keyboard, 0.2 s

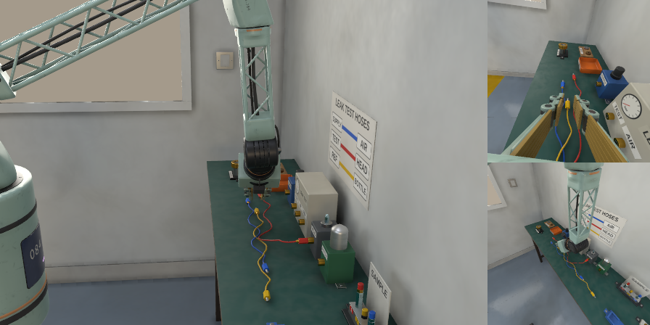R 49 618 1498, 0 66 75, 100 0 0, 27. Base. Camera 708, 0 32 95, 100 -1 0

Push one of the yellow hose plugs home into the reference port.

> a1 f1 w5 q1
